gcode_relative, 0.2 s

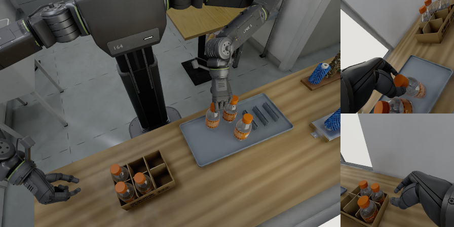R 534 -302 1078, -3 64 -77, 100 5 0, 6, tips 13 26 104, 13 52 105, 5 37 62, -8 34 56, -18 33 50. L 420 192 1027, 0 0 -100, -96 30 0, 16, tips 13 -19 105, 13 -58 105, 5 -37 61, -9 -34 54, -18 -33 49. Base. Camera 766 -58 1610, -55 13 -83, 35 93 -9

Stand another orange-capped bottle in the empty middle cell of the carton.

T1 G91 G1 X0.0 Y0.0 Z0.0 A0.0 B0.0 C0.0 S6.2
T2 G91 G1 X0.3 Y0.1 Z3.0 A0.0 B0.0 C0.0 S0.7
T2 M100 (thumb) 0.4 -2.4 -0.3
T2 M100 (index) 0.5 1.8 -0.3
T2 M100 (middle) 0.0 -0.1 -1.1
T2 M100 (little) 0.9 -0.5 -0.9
